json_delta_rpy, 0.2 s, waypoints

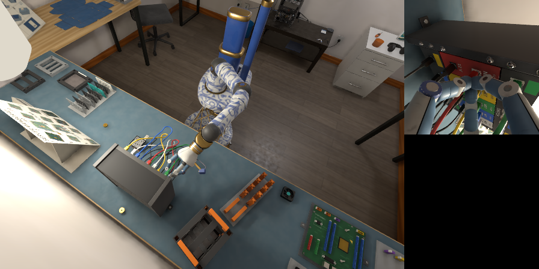R 820 100 176, 80 -34 -50, 23 -59 78, 0, tips 0 -7 144, 5 3 144, -10 5 147. Base. Camera 1023 295 953, -49 -18 -85, -44 89 7

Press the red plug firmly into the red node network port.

{"arm": {"position": {"x": 8.9, "y": -2.2, "z": -2.4}, "rotation": {"roll": -0.1, "pitch": -0.3, "yaw": 0.1}, "thumb": {"thumb_x": 0.0, "thumb_y": 2.1, "thumb_z": -0.4}, "index": {"index_x": -2.4, "index_y": -1.2, "index_z": -0.9}, "middle": {"middle_x": 8.6, "middle_y": -4.2, "middle_z": -4.1}}, "base": {"forward": -0.1, "left": 0.0, "turn_left": 0.0}}
